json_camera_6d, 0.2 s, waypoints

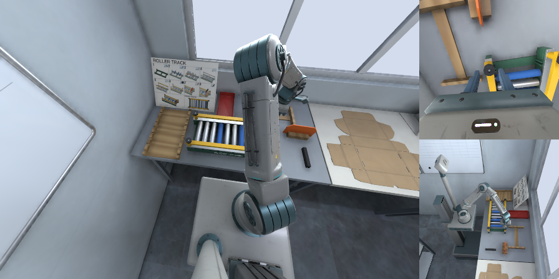R 352 -125 772, 0 52 85, -21 84 -51, 43. Base. Camera 732, 0 -52 -85
{"arm": {"position": [0.352, -0.125, 0.772], "rotation": [0.979, 0.176, -0.108, -0.206, 0.835, -0.510], "gripper": 0.043}, "base": [0.000, 0.000, 0.000]}

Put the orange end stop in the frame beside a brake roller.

{"arm": {"position": [0.367, -0.130, 0.760], "rotation": [0.999, -0.031, 0.019, 0.036, 0.853, -0.521], "gripper": 0.041}, "base": [0.000, 0.000, 0.000]}
